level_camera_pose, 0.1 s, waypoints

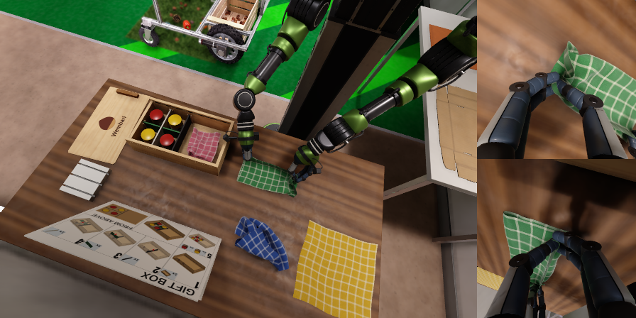R 92 786 367, 14 96 -24, -2 24 97, 0, tips 0 -4 145, 12 3 147, -12 4 147. L 284 783 285, -7 93 -37, -99 -12 -10, 0, tips 0 3 145, 12 -4 146, -12 -5 147. Base. Camera 813, 6 91 41, 100 -7 0
R523696342514596476498524597000t500500500i500500500m500500500 L571696321493593463401488490000t500500500i500500500m500500500 B500500500

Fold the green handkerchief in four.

R523696342514596477498524597027t500478501i500521500m500517499 L571696321492593463401488489028t500522500i500481500m500481500
